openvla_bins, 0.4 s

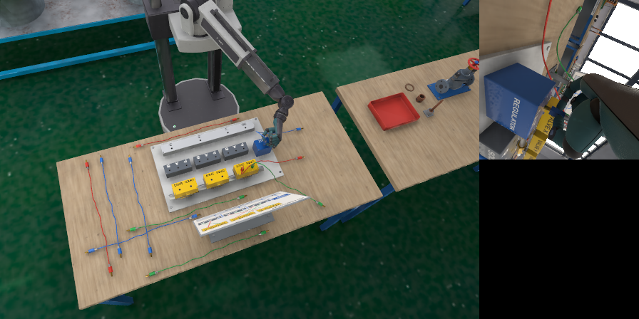R 120 -82 1572, -85 53 4, 50 82 -27, 0, tips 17 36 104, 21 59 105, 7 33 71, -8 29 64, -17 31 57. Base. Camera 2276, 9 -43 -90

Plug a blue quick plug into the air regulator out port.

127 131 134 128 128 128 0 128 128 128 128 128 128 128 128 128 128 128 128 128 128 128 128 128 128
